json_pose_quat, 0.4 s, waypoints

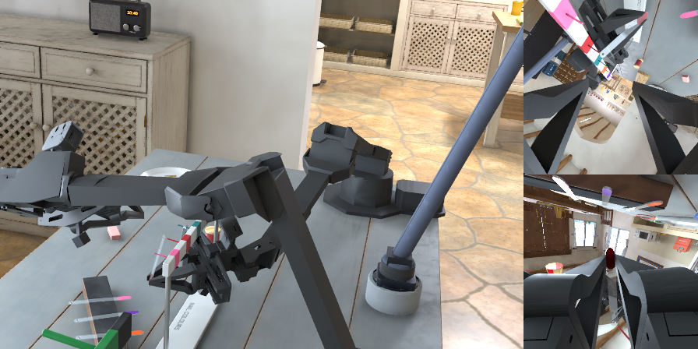R 400 204 899, 82 57 -6, -57 79 -22, 9. L 436 243 1022, -51 -74 -44, 83 -29 -47, 50. Camera 119 1146 1473, 12 -92 -36, -98 -16 8
{"right": {"position": [0.400, 0.204, 0.899], "rotation": [0.673, -0.295, 0.665, 0.131], "gripper": 0.009}, "left": {"position": [0.436, 0.243, 1.022], "rotation": [0.108, 0.616, 0.585, -0.517], "gripper": 0.050}}

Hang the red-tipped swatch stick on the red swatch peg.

{"right": {"position": [0.397, 0.206, 0.901], "rotation": [0.672, -0.288, 0.667, 0.142], "gripper": 0.004}, "left": {"position": [0.436, 0.242, 1.022], "rotation": [0.108, 0.615, 0.586, -0.517]}}
